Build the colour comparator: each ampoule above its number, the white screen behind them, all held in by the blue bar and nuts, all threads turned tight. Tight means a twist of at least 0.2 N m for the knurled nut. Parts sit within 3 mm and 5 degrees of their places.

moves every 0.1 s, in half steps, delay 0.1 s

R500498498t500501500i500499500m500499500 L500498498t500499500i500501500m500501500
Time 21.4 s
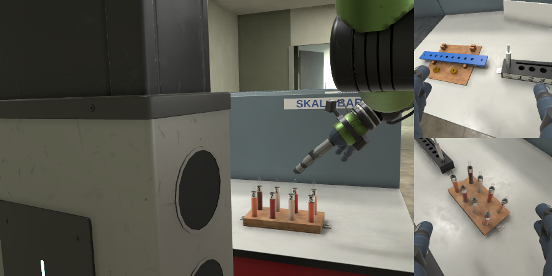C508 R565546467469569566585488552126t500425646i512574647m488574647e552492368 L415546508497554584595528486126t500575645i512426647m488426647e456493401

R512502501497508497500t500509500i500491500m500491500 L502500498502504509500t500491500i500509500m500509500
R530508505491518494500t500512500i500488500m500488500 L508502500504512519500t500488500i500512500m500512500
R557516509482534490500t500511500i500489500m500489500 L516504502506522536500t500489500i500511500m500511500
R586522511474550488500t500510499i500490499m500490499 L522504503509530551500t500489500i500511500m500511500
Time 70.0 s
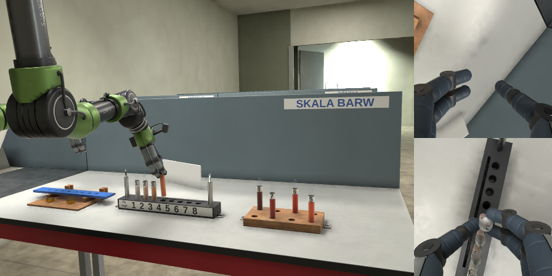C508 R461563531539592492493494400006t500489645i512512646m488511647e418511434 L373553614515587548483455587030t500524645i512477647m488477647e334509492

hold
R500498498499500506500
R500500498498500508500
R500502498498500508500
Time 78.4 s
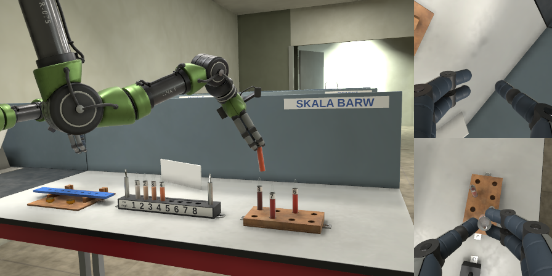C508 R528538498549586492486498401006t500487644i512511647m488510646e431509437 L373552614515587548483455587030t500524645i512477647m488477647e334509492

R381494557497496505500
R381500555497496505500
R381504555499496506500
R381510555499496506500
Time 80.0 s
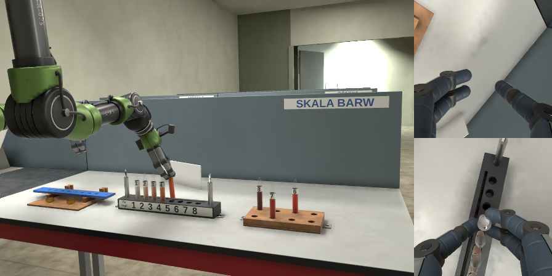C508 R467564528544589491493494400006t500487644i512511647m488510646e417511433 L373552614515587548483455587030t500524645i512477647m488477647e334509492

hold
hold
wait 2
R501498496
hold
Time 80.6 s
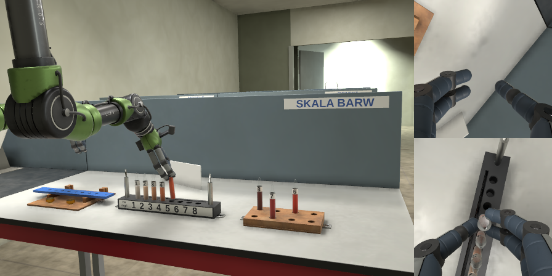C508 R467564528544589491493494400006t500487644i512511646m488510646e417511433 L373553614515587548483455587030t500524645i512477647m488477647e334509492

hold
hold
R499500496503500507500
R499502494503500513500
R499504494503500513500
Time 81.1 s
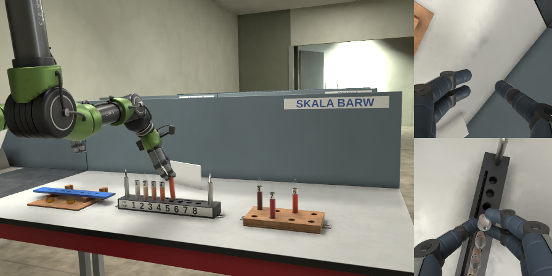C508 R468564528543590492493494400006t500487644i512511646m488510646e417511432 L373552614515587548483455587030t500524645i512477647m488477647e334509492

R499506496
R498512498
R498518498
R498524498
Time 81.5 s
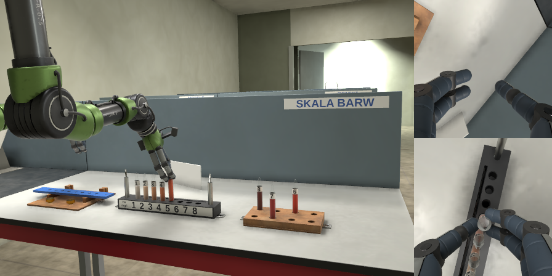C508 R467566528538592493493495400006t500487644i512511646m488510646e418511432 L373552614515587548483455587030t500524645i512477647m488477647e334509492

R498528498
R498530498
R500526498
R500516498
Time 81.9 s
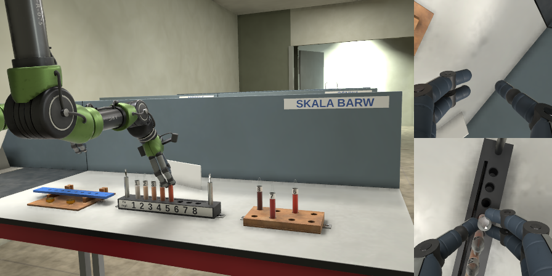C508 R467570528538592493493495400006t500487644i512511646m488510646e418511432 L373552614515587548483455587030t500524645i512477647m488477647e334509492

hold
hold
hold
hold
Rt500506498i500493497m500497499
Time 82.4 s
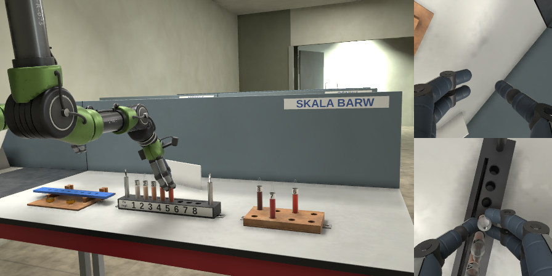C508 R467572528538592493493495400006t500487644i512511646m488510646e418511433 L373553614515587548483455587030t500524645i512477647m488477647e334509492

Rt500502499i500497499m500499499
R498498500t500499500i500501500m500501500
Rt500498500i500502500m500502500
Rt500497500i500503500m500504500
R500498498t500496500i500504500m500504500
Rm500504500
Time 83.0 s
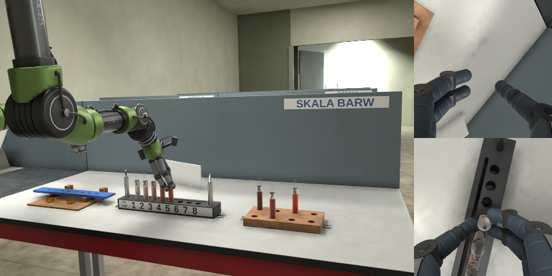C508 R467572528538592493493495400012t500484645i512514647m488512646e418511433 L373553614515587548483455587030t500524645i512477647m488477647e334509492

Ri500504500m500504500
Rm500504501
Rt500499501
R498492498
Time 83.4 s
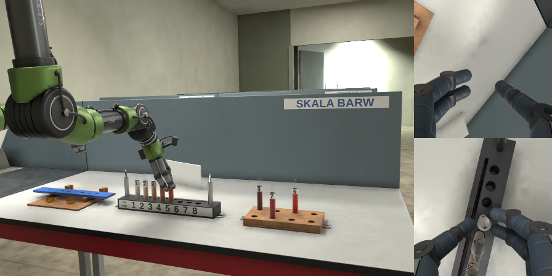C508 R467572528538592493493495400019t500482645i512518647m488517646e418511433 L373552614515587548483455587030t500524645i512477647m488477647e334509492

R498478498m500501500
R500458498
R512428494
R527406490
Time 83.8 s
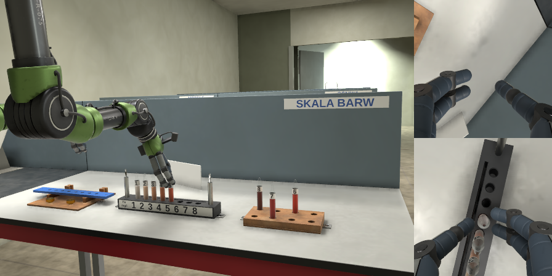C508 R467568528538592493493495400020t500481646i512518647m488518647e418511432 L373552614515587548483455587030t500524645i512477647m488477647e334509492

R555402482500502498500
R580414473501502496500
R602434467501504496500
R613450462501504494500
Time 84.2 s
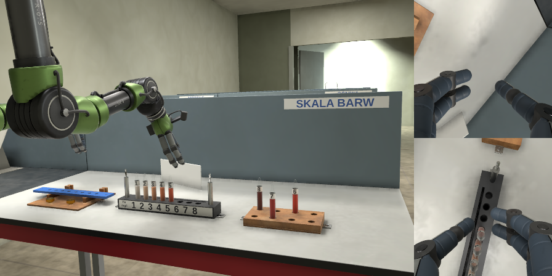C508 R478552525539592493492496400020t500481646i512518647m488518647e418511433 L373553614515587548483455587030t500524645i512477647m488477647e334509492

R619466461501504494500
R624476460502504492500
R624486460502504492500
R624492458502506492500
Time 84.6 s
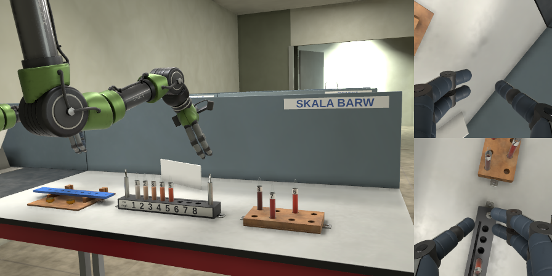C508 R502546517542590493490497401020t500481646i512518647m488518647e423510437 L373552614515587548483455587030t500524645i512477647m488477647e334509492

R624496458502506492500
R624500460500506492500
R624506460500506492500
R624512460500504492500
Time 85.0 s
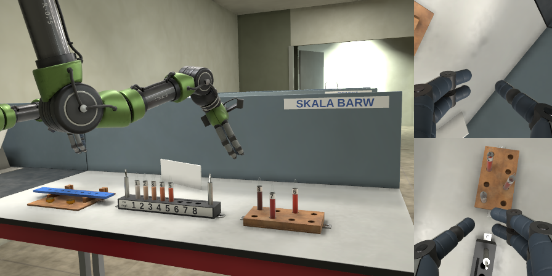C508 R521546511545589492486498401020t500481646i512518647m488518647e429509440 L373552614515587548483455587030t500524645i512477647m488477647e334509492

R622522460502504492500
R617532461502504492500
R611548463501504494500
R600564467501504494500
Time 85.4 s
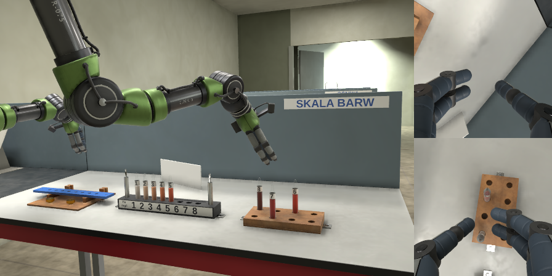C508 R543550504548587491484499401020t500481646i512518647m488518647e440506444 L373552614515587548483455587030t500524645i512477647m488477647e334509492

R576584474
R547594482
R521586490
R505568495
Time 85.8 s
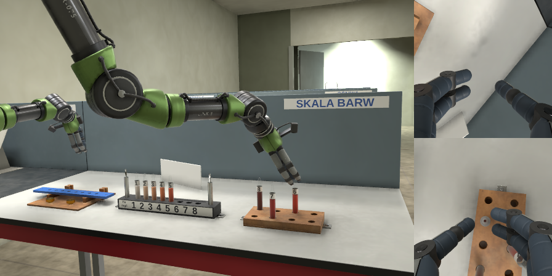C508 R556565500550586491482500402020t500481646i512518647m488518647e450503446 L373552614515587548483455587030t500524645i512477647m488477647e334509492

R500538500
R496518499
hold
hold
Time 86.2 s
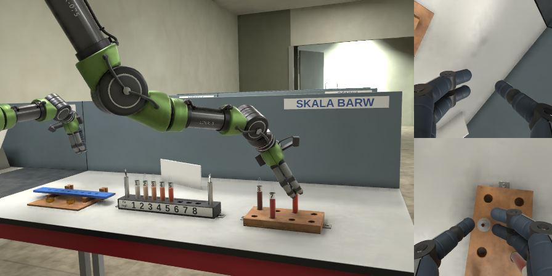C508 R556572500550586491482500402020t500481646i512518647m488518647e452501447 L373552614515587548483455587030t500524645i512477647m488477647e334509492

R498498500
hold
hold
hold
R498498502
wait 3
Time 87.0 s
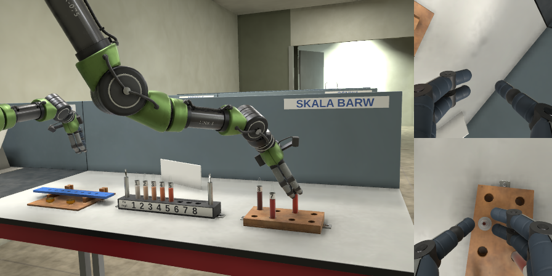C508 R556572500550586491482500402020t500481646i512518647m488518647e452501447 L373552614515587548483455587030t500524645i512477647m488477647e334509492

R498500500t500505500i500496500m500496500
R498502498i500495500m500495500
Rt500505500i500495500m500495500
Rt500505500i500495500m500495500
R498496500t500505500i500495500m500495500
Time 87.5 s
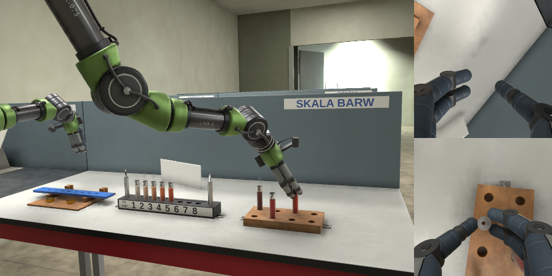C508 R556573500550586491482500402011t500486646i512514647m488514647e452501447 L373552614515587548483455587030t500524645i512477647m488477647e334509492

R498488500t500501500i500495500m500499500
R496462499t500504498i500497499m500497499
R496432499t500508496i500495497m500494497
R485402503t500512494i500493496m500491496
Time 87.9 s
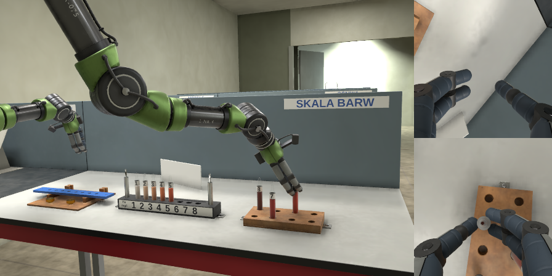C508 R556569500550586491482500402009t500487646i512512647m488513647e452502447 L373552614515587548483455587030t500524645i512477647m488477647e334509492

R472382508t500511495
R446382514500498502500i500492497
R424392520m500491496
R402414527499498504500
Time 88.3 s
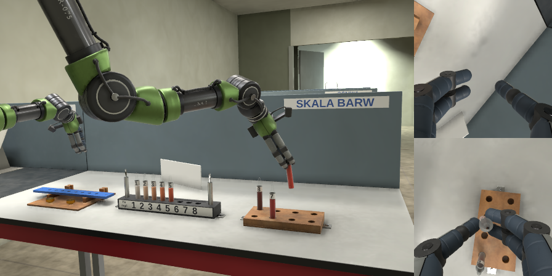C508 R550550502550586492483500401006t500489645i512511646m488512647e446504445 L373552614515587548483455587030t500524645i512477647m488477647e334509492

R386432532497496503500
R375454536497496505500
R370470539497494505500
R368482538496494507500
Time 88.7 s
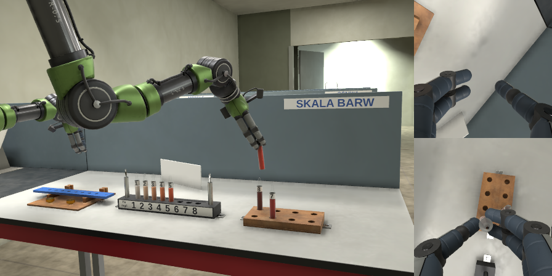C508 R530539508548587492485498401006t500489645i512511646m488512646e436507443 L373552614515587548483455587030t500524645i512477647m488477647e334509492

R368492538498494508500
R368500538498494508500
R368508538498494508500
R368520538496496507500
